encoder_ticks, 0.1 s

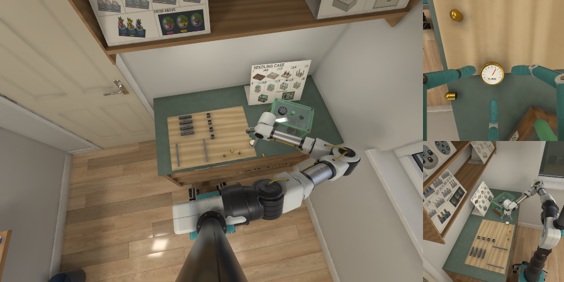R joints 48 77 -78 125 65 -72 84, 400 -379 64, 0 0 -100, 83 -56 0, 66, tips 0 -40 199, 34 20 199, -34 20 199. Torso joints 502. Base. Camera 30 -21 1161, 36 -5 -93, -17 -99 -1
2600,2926,1160,3466,2791,1227,3006,66,0,-40,199,34,20,199,-34,20,199,502,0,0,2048

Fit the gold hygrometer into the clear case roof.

2594,2922,1156,3462,2784,1234,3008,66,0,-38,199,33,19,199,-33,19,199,502,0,0,2048
